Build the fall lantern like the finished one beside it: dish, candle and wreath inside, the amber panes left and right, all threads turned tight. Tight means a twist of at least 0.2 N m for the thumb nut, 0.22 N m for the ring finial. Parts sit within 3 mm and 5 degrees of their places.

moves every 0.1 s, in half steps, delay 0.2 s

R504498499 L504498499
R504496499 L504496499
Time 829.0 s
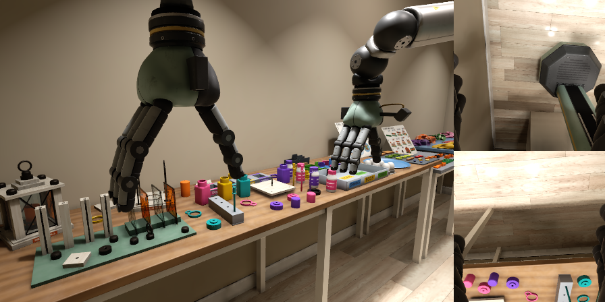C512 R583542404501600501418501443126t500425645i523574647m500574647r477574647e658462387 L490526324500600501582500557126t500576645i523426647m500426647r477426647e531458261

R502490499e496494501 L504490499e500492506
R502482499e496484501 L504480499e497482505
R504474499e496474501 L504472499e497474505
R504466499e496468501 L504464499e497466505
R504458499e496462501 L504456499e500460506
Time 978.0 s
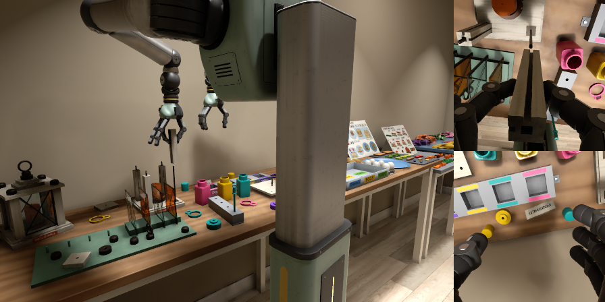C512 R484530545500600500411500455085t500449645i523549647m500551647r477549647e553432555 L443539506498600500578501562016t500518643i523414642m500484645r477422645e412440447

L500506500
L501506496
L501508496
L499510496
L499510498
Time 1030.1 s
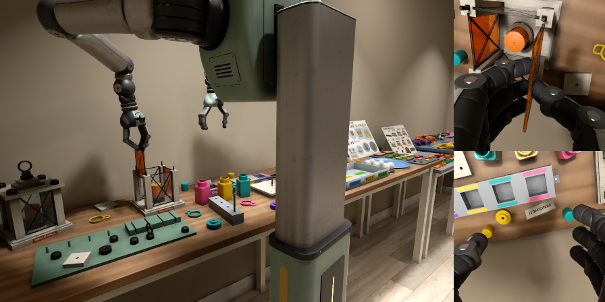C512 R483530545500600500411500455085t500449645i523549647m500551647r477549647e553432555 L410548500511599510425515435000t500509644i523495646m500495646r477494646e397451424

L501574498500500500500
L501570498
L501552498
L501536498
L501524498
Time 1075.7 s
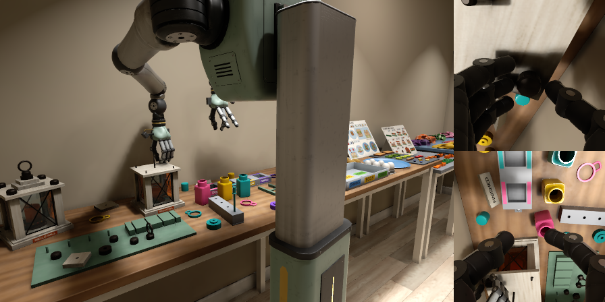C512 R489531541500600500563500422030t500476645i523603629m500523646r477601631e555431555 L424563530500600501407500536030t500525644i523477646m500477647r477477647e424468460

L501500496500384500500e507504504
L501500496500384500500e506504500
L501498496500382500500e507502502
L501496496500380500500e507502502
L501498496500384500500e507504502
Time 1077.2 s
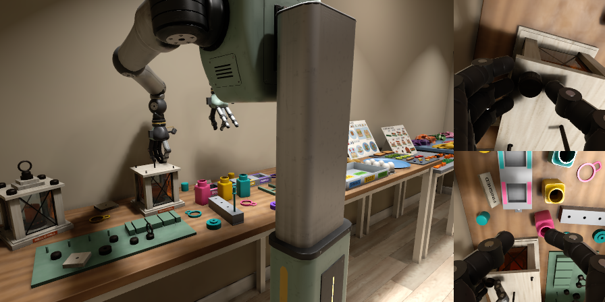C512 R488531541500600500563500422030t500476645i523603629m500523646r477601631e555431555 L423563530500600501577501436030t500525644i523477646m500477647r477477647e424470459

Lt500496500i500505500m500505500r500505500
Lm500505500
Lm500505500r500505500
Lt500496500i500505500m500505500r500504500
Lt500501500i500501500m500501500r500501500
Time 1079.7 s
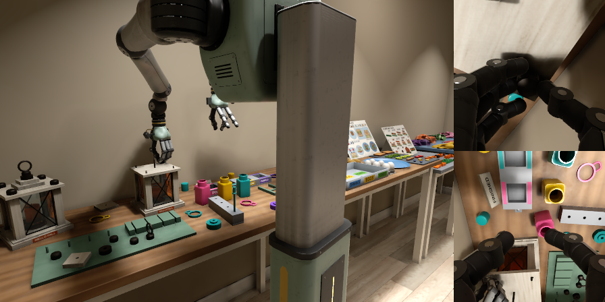C512 R489531541500600500563500422030t500476645i523603629m500523646r477601631e555431555 L423563530499600501423499563018t500516644i523490645m500481647r477491644e427454463

L503502495500618500500e503506503
L503502495499616498500e503510503
L503502495499616498500e507508502
L503502495500618500500e505508503
L503502495500618500500e503508505
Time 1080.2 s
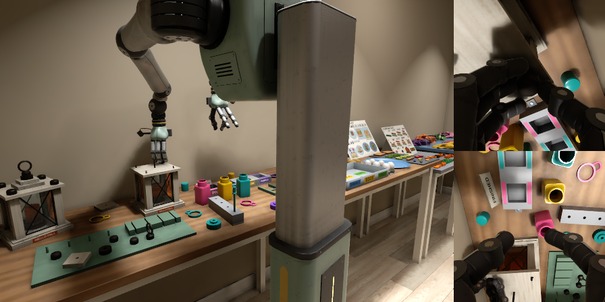C512 R489531541500600500563500422030t500476645i523603629m500523646r477601631e555431555 L424563530500600501519499598018t500517644i523490645m500481647r477491644e427454463

L503502495500616500500e503506505
L502502493500616500500e505504503
L500502494500616500500e505500505
L500502494500612500500
L500502494500572500500
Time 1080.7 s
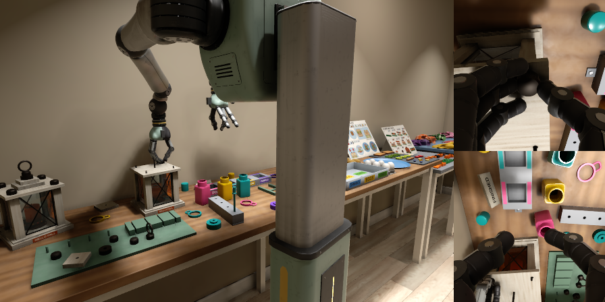C512 R489531541500600500563500422030t500476645i523603629m500523646r477601631e555431555 L424563530500600501595500530018t500517644i523490645m500481647r477491644e427453463

hold
hold
hold
L500502494500504500500t500497499m500507498
L498502494501508502500t500499500m500500501
L499502496501508502500t500501500m500499500
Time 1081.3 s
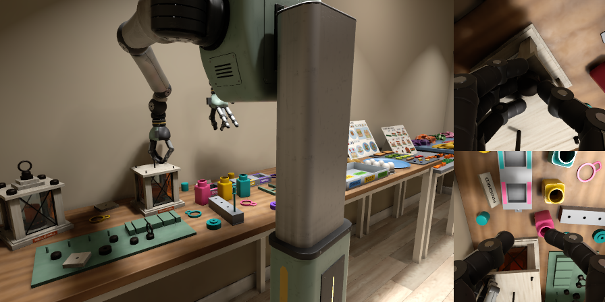C512 R489531541500600500563500422030t500476645i523603629m500523646r477601631e555431555 L424563530500600501600500499018t500517644i523490645m500481647r477491644e428451463

L499500496500500500500t500501500i500499500r500499500
L498500494500458500500t500502500i500498500m500500499r500498500
L497500495500414500500t500502500i500497500m500499499r500497500
L499500496500394500500t500506500i500494500m500495499r500494500
L499498496500390500500t500507500i500491501r500490501
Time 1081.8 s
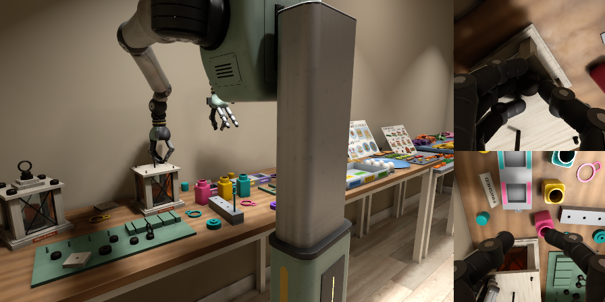C512 R489531541500600500563500422030t500476645i523603629m500523646r477601631e555431555 L424563530500600501599500516022t500519644i523489645m500479647r477490644e427453463

L499498496500390500500t500508501i500491502m500498500r500490502
L501498498500388500500t500504501
L501498496500388500500t500500501i500496501m500502500r500496501
L501498496500390500500r500498501
L501498496500390500500m500501500
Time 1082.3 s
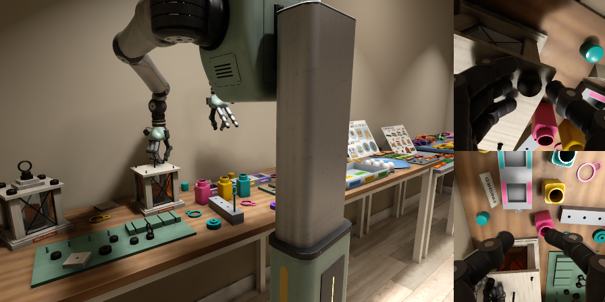C512 R488531541500600500563500422030t500476645i523603629m500523646r477601631e555431555 L424563530500600501536499593033t500526645i523479646m500476647r477479646e424461461

L501500496500388500500r500499500
L501500496500388500500e507512504
L501498496500388500500e508502506
L501496498500390500500e509498504
L501498496500390500500e507500504
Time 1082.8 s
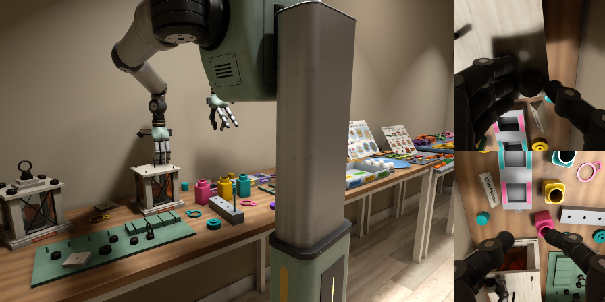C512 R488531541500600500563500422030t500476645i523603629m500523646r477601631e555430555 L424563530500600501438499579030t500524645i523477647m500477647r477478646e424465460

L501498498500388500500
L499498496500388500500e507506502
L501498496500388500500e507498504
L501498496500390500500e507500502
L501498496500390500500e507504502
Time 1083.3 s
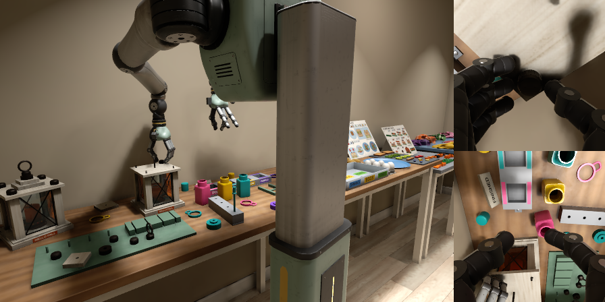C512 R488531541500600500563500422030t500476645i523603629m500523646r477601631e555430555 L423563530500600501401500487030t500524645i523477647m500477647r477478646e424465460

L499498496500390500500e507502504
L501498496500390500500e507500502
L501500496500394500500
L501500496500434500500e507508504
L500500494500476500500
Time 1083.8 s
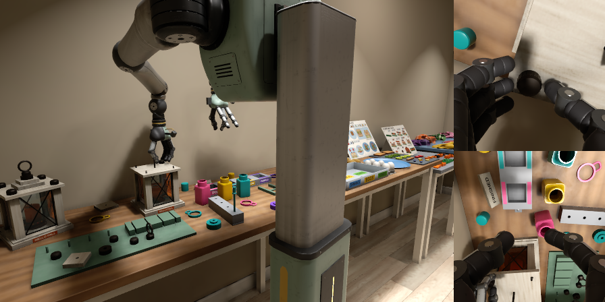C512 R489531541500600500563500422030t500476645i523603629m500523646r477601631e555430555 L424563530500600501460500408030t500524645i523477647m500477647r477478646e424466460

hold
L501498496
Lt500498500i500502500m500502500r500501500
Lt500495500i500505500m500505500r500504500
Lt500495500m500505500
Lt500495500i500505500m500505500r500504500
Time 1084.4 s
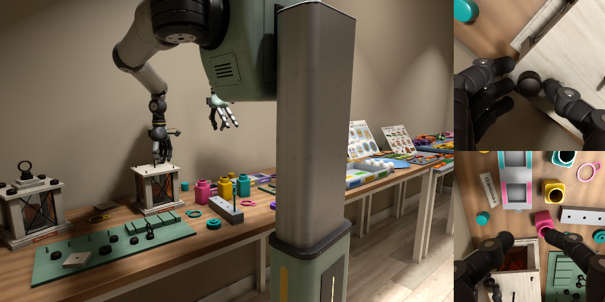C512 R489531541500600500563500422030t500476645i523603629m500523646r477601631e555431555 L424563530500600501479500402027t500523645i523479647m500478647r477478646e424466460

Lt500498500i500504500m500505500r500504500
Lt500495498i500502499m500503499r500502500
Lt500483493i500507497m500509497r500507498
Lt500474487i500512495m500514494r500511495
L501498496502508499500t500476488i500510496r500510496
L501498498502546499500t500480491i500507498m500516494
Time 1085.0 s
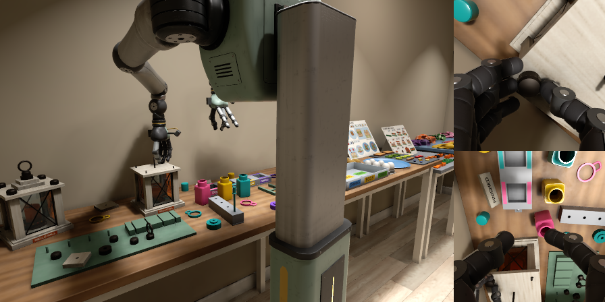C512 R488531541500600500563500422030t500476645i523603629m500523646r477601631e555431555 L424563530500600500479500402018t500517644i523489644m500481647r477487645e424466460

L502498499500588500500t500485494i500502500m500518494r500502500
L502498501500608500500t500488495i500500501r500500501
L502500501500612500500t500489496i500498501r500499501
L504500501502612499500t500490496i500498501m500516495r500498501e511472512
L504500499502612499500t500491497i500497501m500514496r500498501
